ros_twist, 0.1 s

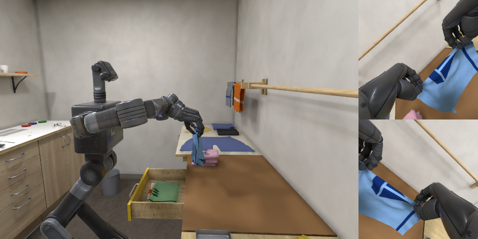R 520 -75 1122, 31 2 -95, 95 7 31, 0, tips 17 44 121, 21 58 125, 4 58 125, -13 53 122, -28 55 110. L 518 104 1123, 30 -9 -95, -91 27 -31, 0, tips 17 -44 122, 21 -59 125, 4 -57 125, -12 -53 122, -27 -55 109. Base. Camera 498 -1132 1390, -6 98 -18, 100 6 -1

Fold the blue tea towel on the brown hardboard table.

right_twist: {linear: {x: 0.039, y: -0.007, z: 0.005}, angular: {x: 0.00, y: 0.00, z: 0.00}}
right_gripper: {position: 0.000}
right_thumb: {thumb_x: 0.000, thumb_y: 0.000, thumb_z: 0.000}
right_index: {index_x: 0.000, index_y: 0.000, index_z: 0.000}
right_middle: {middle_x: 0.000, middle_y: 0.000, middle_z: 0.000}
right_ring: {ring_x: 0.000, ring_y: 0.000, ring_z: 0.000}
right_little: {little_x: 0.000, little_y: 0.000, little_z: 0.000}
left_twist: {linear: {x: 0.039, y: -0.009, z: 0.004}, angular: {x: 0.00, y: 0.00, z: 0.00}}
left_gripper: {position: 0.000}
left_thumb: {thumb_x: 0.000, thumb_y: 0.000, thumb_z: 0.000}
left_index: {index_x: 0.000, index_y: 0.000, index_z: 0.000}
left_middle: {middle_x: 0.000, middle_y: 0.000, middle_z: 0.000}
left_ring: {ring_x: 0.000, ring_y: 0.000, ring_z: 0.000}
left_little: {little_x: 0.000, little_y: 0.000, little_z: 0.000}
cmd_vel: {linear: {x: 0.000, y: 0.000}, angular: {z: 0.00}}
